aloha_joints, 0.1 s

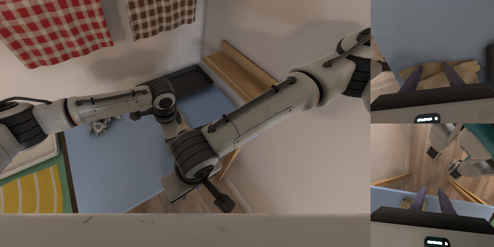R joints 87 10 -111 124 75 -74 85, 248 -14 72, 0 0 -100, -53 85 0, 40. L joints 62 21 -85 90 64 -85 0, 435 58 14, 0 0 -100, 93 36 0, 70. Torso joints 376. Base. Head 0 56. Camera 141 0 573, 56 0 -83, 0 -100 0
[1.089, 0.362, -1.479, 1.579, 1.119, -1.491, 0.009, 0.54, 1.522, 0.183, -1.938, 2.167, 1.314, -1.293, 1.475, 0.31, 0.376, 0.000, 0.000, 0.000, 0.000, 0.976]

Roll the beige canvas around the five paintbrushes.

[1.082, 0.392, -1.479, 1.606, 1.122, -1.492, 0.008, 0.54, 1.523, 0.182, -1.938, 2.166, 1.315, -1.293, 1.474, 0.31, 0.376, 0.000, 0.000, 0.000, 0.000, 0.976]
